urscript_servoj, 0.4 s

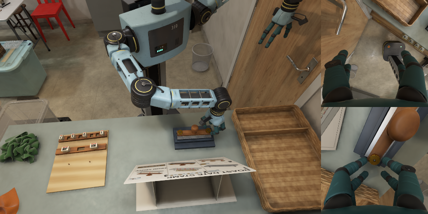R joints 82 12 -96 74 -96 81 63, 505 -7 79, 0 0 -100, -100 -1 0, 30, tips 18 -23 131, 19 24 132, -19 23 131, -19 -23 131. L joints -5 115 19 101 118 -98 108, 402 412 347, 0 0 -100, 0 -100 0, 112, tips 19 66 131, 19 -66 131, -19 -66 131, -19 66 131. Torso joints 725. Base. Camera 775 -439 863, -53 30 -80, 55 84 -5
servoj([1.4259, 0.2026, -1.6673, 1.2883, -1.6790, 1.4051, 1.0916]) # right
rq_move(186) # right
set_thumb([0.018, -0.023, 0.131]) # right
set_index([0.019, 0.024, 0.132]) # right
set_middle([-0.019, 0.023, 0.131]) # right
set_ring([-0.019, -0.023, 0.131]) # right
servoj([-0.0809, 2.0102, 0.3325, 1.7636, 2.0511, -1.7033, 1.8890]) # left
rq_move(0) # left
set_thumb([0.019, 0.066, 0.131]) # left
set_index([0.019, -0.066, 0.131]) # left
set_middle([-0.019, -0.066, 0.131]) # left
set_ring([-0.019, 0.066, 0.131]) # left
set_torso([0.725])
set_base([0.000, 0.000, 0.0000])

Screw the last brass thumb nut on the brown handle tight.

servoj([1.4441, 0.2616, -1.6951, 1.3947, -1.6666, 1.3902, 0.0957]) # right
rq_move(199) # right
set_thumb([0.018, -0.019, 0.131]) # right
set_index([0.019, 0.019, 0.131]) # right
set_middle([-0.019, 0.018, 0.131]) # right
set_ring([-0.019, -0.019, 0.131]) # right
